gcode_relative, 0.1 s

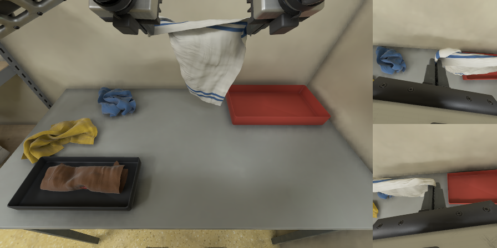R 532 -157 357, 75 13 -64, 16 -99 0, 2. L 533 90 357, 75 -14 -64, -18 -98 1, 3. Base. Head 0 49. Camera 118 0 488, 66 0 -75, 0 -100 0

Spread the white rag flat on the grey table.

T1 G91 G1 X0.0 Y0.0 Z0.0 A0.0 B0.0 C0.0 S0.2
T2 G91 G1 X0.1 Y0.2 Z0.0 A-2.0 B0.5 C0.5 S0.0
